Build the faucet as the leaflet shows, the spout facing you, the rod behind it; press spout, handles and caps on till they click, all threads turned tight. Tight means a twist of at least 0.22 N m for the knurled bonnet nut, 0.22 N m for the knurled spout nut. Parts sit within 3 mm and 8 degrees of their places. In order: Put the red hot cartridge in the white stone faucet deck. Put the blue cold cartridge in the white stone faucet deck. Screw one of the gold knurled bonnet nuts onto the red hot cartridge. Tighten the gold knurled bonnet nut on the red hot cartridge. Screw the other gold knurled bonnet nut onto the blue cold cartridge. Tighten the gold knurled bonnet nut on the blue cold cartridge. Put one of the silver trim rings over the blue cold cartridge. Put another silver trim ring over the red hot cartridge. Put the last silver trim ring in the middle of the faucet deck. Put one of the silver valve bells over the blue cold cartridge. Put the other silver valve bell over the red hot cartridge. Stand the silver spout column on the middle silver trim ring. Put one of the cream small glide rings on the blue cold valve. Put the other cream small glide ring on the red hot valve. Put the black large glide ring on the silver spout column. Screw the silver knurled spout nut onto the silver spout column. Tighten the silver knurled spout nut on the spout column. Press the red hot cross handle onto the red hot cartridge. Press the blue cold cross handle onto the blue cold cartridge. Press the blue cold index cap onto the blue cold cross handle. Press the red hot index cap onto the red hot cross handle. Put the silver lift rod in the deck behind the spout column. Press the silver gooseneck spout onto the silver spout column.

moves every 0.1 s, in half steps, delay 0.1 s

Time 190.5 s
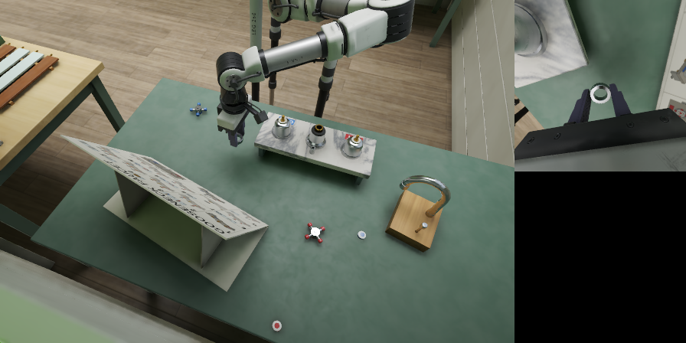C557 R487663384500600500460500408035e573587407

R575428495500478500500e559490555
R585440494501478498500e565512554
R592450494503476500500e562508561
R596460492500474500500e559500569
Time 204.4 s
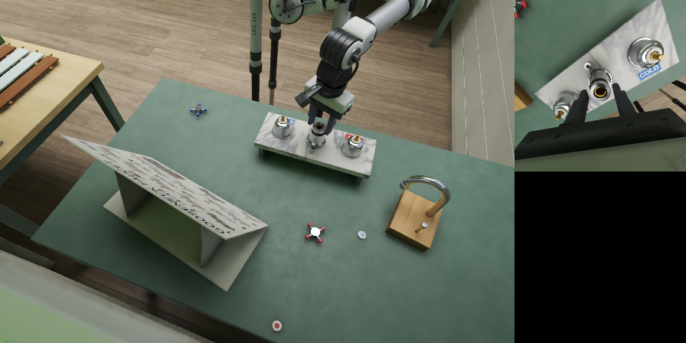C557 R542650381500600500419500559044e604585447

R500500500499396502500e502504501
R500498500500396500500e503508500
R500500500500396500500
R500500500500396500500e500500500
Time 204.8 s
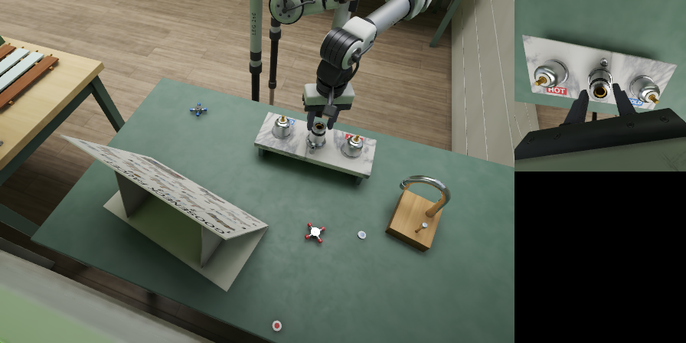C557 R542650381499600500401499485044e604586447

R500500500500396500500e504506501
R500500500499396502500e498500499
R500500500500396500500e501504498
R500500500500404500460
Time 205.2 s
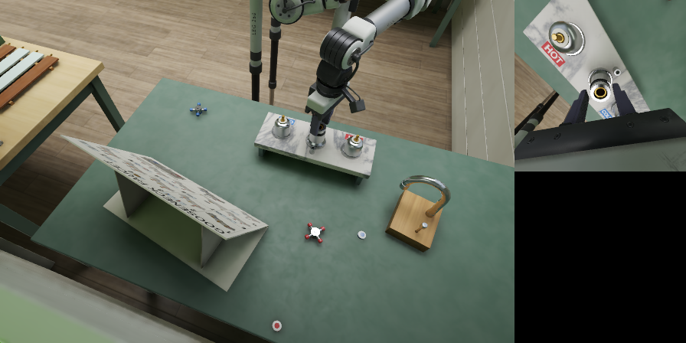C557 R542650381500600499441499420044e604585447

R501500498500436500460
R500500500500472500460
hold
R500500500500500500490
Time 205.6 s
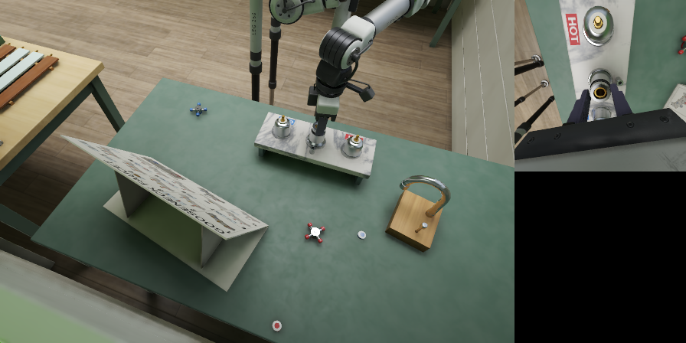C557 R542650381500600499485499401036e603583447

R500500500500500500490
R500500500500500500490
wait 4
R500500500500544500500
R500500500500588500500e512540494
R500500500500604500500
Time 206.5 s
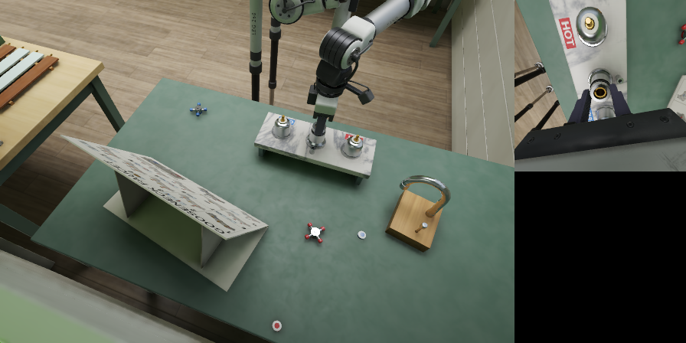C557 R542650381500600499464500407035e603584447

R500500500500604500500
R500500500500604500500
R500500503500604500500
R500500503501604498500
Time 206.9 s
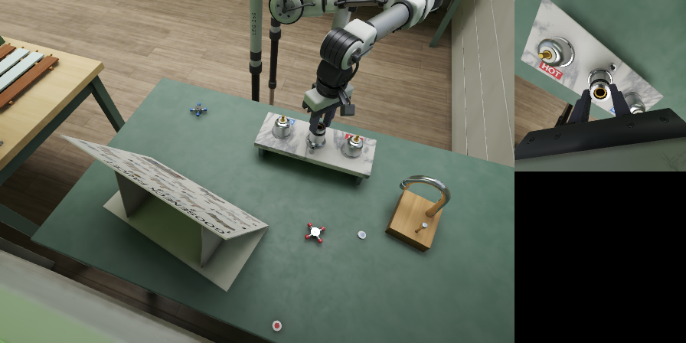C557 R542650381499600500409499459035e606593446

R502500501501604498500
R502500501500604497500
R503500502500604497500
R503500502500604497500
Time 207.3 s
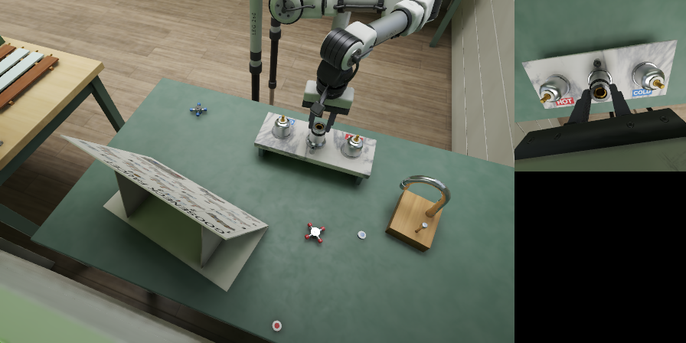C557 R541650381499600500406499535035e606599444

R503500502500604497500
R503502502500604497500
R503502502500606497500
R504500501498606499500e499492502
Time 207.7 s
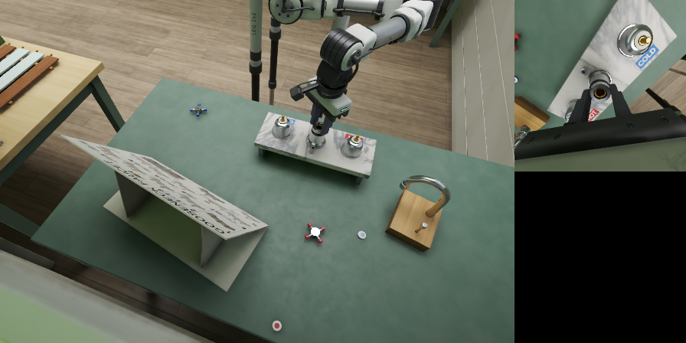C557 R541650381499600501459499591035e606604443

R504500501498604499500
R504500501497604498500
R504500501497604498500e500506500
R504500501498604499500e501480508
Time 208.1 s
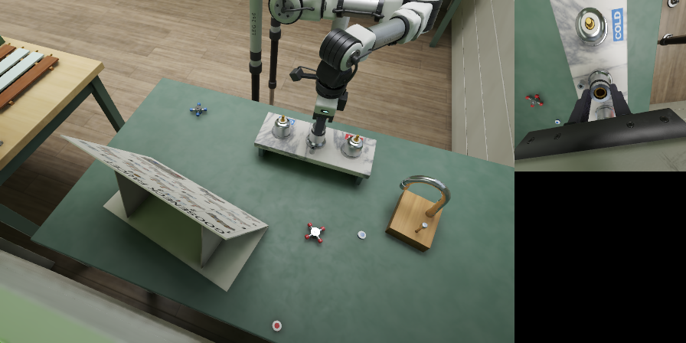C557 R541650381500600501536499593035e606605442

R504500501498604499500
R504500501498604499500
R506500499498604499500e502510501
R503500500498604499500e503482510
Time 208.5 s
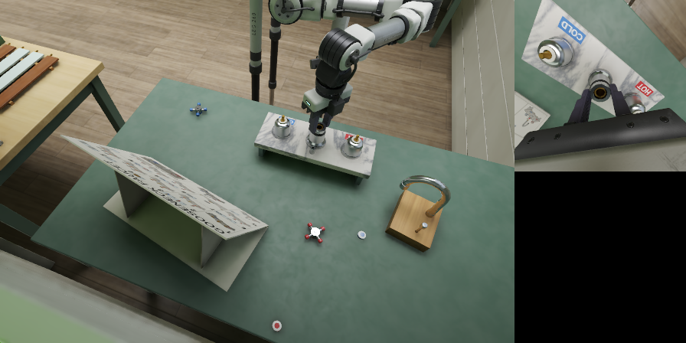C557 R541650381500600501591499541035e606605442

R504500498498604499500
R504500498498604499500
R503500500498596499510
R503500500498558499509
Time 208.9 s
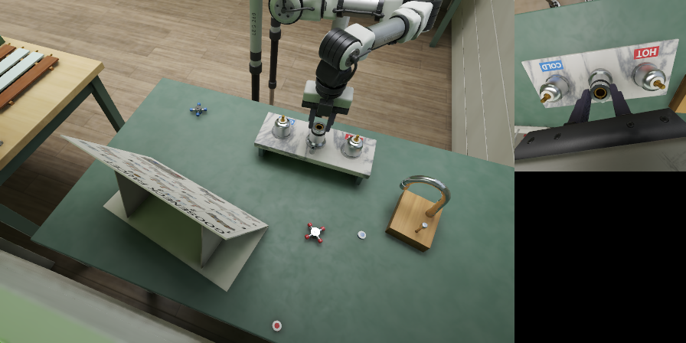C557 R541650381500600500594500465035e606605443

R503500500498512499500
R503500500500460500500
R503500500500420500500
R500500500500400500500
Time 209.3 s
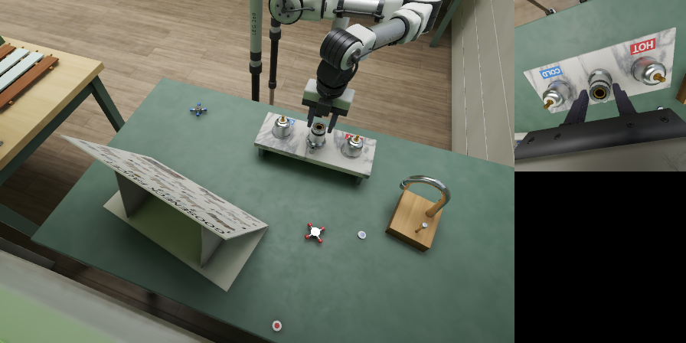C557 R542650381500600500595500470044e607606443

R498500499500396500500
R500500500500396500500
R500500500500396500500
R500500500500396500500
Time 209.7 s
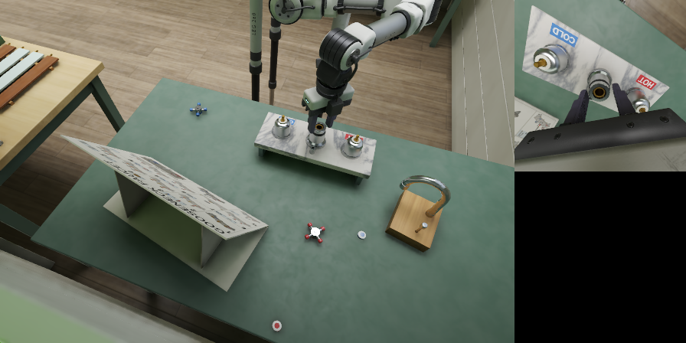C557 R542650381501600500589499545044e606600444

R498500499499396502500
R500500500500396503500
R500500500500396503500
R500500500500396500500e494462508
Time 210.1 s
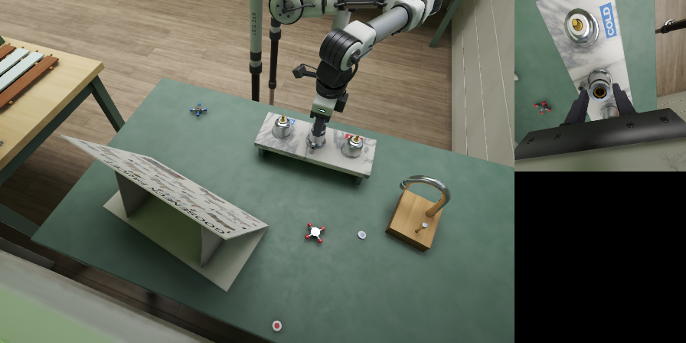C557 R542650381500600501531499595044e606595445

R499500502500396500500
R500500500500396500500
R498500499499396502500
R498500499499396502500e497488505
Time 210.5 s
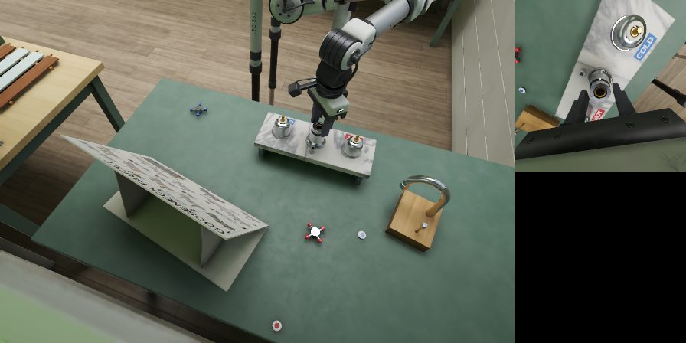C557 R542651381500600501455500589044e604587446

R500498500500398503500e500502503
R500498500502398501500
R500500500500396500500e501504498
R500500500500396500500e503508500
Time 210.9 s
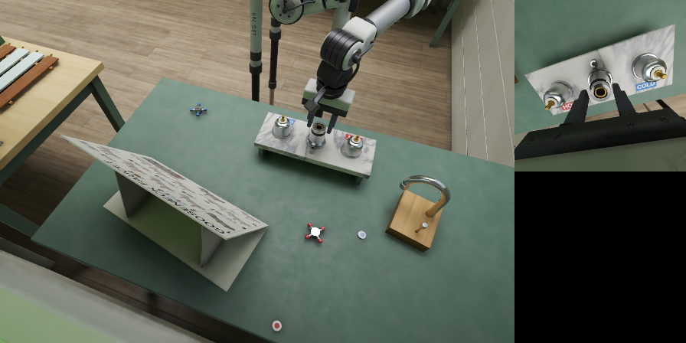C557 R542650381500600500405500532044e603584447

R500502500499396502500e500498503
R500500500500396500500e503506500
R500500500500396500500
R500500500502396501500e500498500
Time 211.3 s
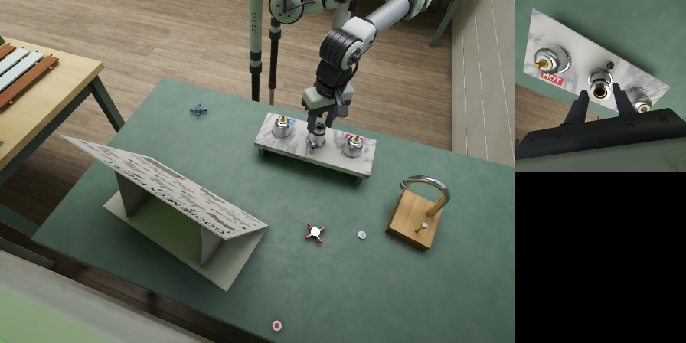C557 R542650381500600500410500456044e604585447

R500500500500396500500e501504498
R500500500500396500500e500502500
R500500500500402500460e504508501
R500498500500436500460
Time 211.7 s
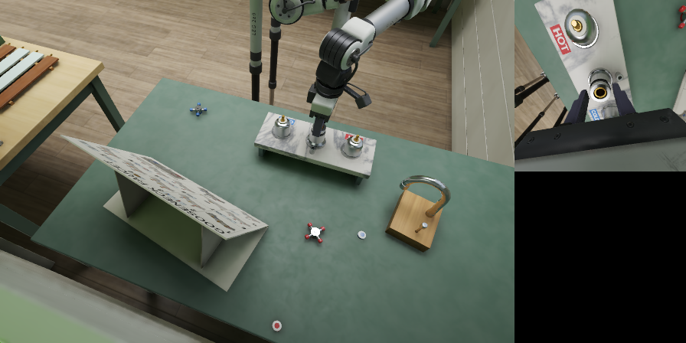C557 R542650381500600500467500406044e604585447

R500500500500474500460
R500502500500492500500
R500500500500498500464
hold
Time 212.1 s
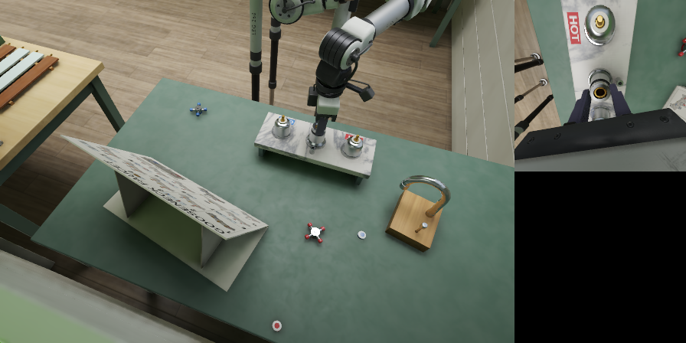C557 R542650381500600500487500401035e604586447

hold
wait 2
R500500500500544500500e507524497
R500500500500588500500
R500500500500604500500
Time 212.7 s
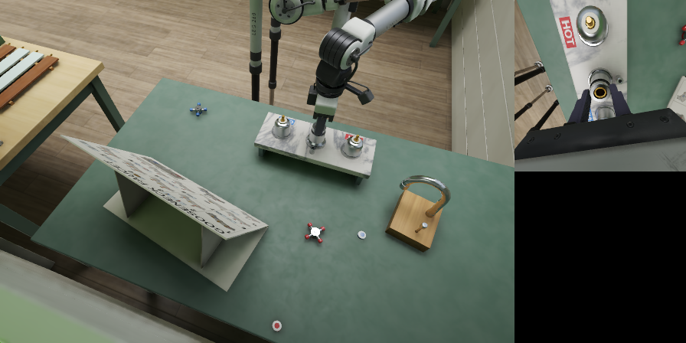C557 R542650381500600500465500406035e604587447

R500500500500604500500
R502500501500604500500
R502500501500604500500
R502502501500606500500
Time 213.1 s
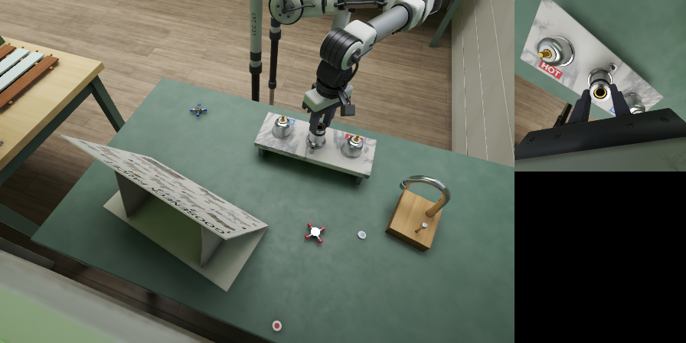C557 R542650381499600500409499458035e606594445

R502502501498606499500
R502502501498604499500
R502502501500604497500
R503502502500604497500
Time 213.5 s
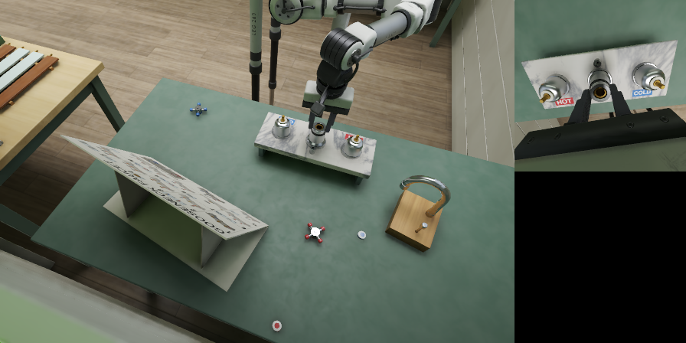C557 R541650381499600500406499535035e606600444

R503502502500604497500
R503502502500606497500
R503502502500602497500e497490498
R504502501500576497500
